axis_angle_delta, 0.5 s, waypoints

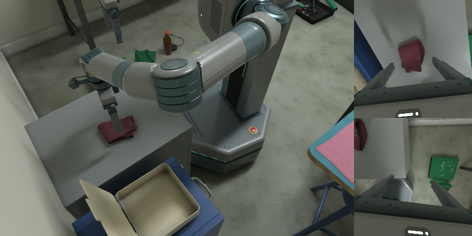R 469 -201 190, 0 0 -100, 4 -100 0, 128. L 595 135 81, 0 0 -100, -1 -100 0, 128. Base. Camera 618 797 893, -23 -55 -81, -91 41 -2

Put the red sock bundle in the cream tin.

right position: 0.0 0.0 0.0
left position: -1.0 0.0 -7.6; rotation: -0.14 0.57 -0.81 0.1; gripper: 12.8
